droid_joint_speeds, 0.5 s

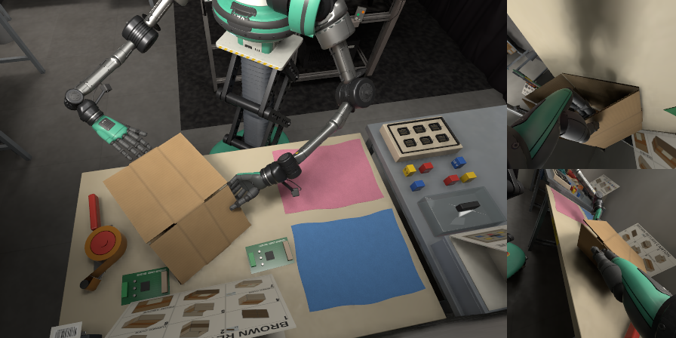R joints 47 27 -28 53 87 -86 -88, 541 -198 895, 1 21 -98, 0 98 21, 29, tips 56 104 74, 27 143 97, 5 153 102, -18 144 98, -40 121 88. L joints 12 43 -23 91 -90 36 6, 558 222 887, 96 -24 -15, 27 74 62, 0, tips 15 -37 123, 21 -49 125, 5 -50 124, -13 -49 122, -28 -50 109. Torso joints 341. Base. Camera 835 454 1711, -45 -25 -86, -49 87 0

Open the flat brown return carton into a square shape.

[0.01, -0.01, 0.00, -0.01, 0.00, 0.00, 0.01, 0.69, 0.000, 0.000, 0.000, 0.000, 0.000, 0.000, 0.000, 0.000, 0.000, 0.000, 0.000, 0.000, 0.000, 0.000, 0.000, 0.00, -0.02, 0.05, -0.04, 0.13, 0.07, -0.05, 1.00, 0.000, 0.000, 0.000, 0.000, 0.000, 0.000, 0.000, 0.000, 0.000, 0.000, 0.000, 0.000, 0.001, 0.002, -0.002, 0.000, 0.000, 0.000, 0.000]
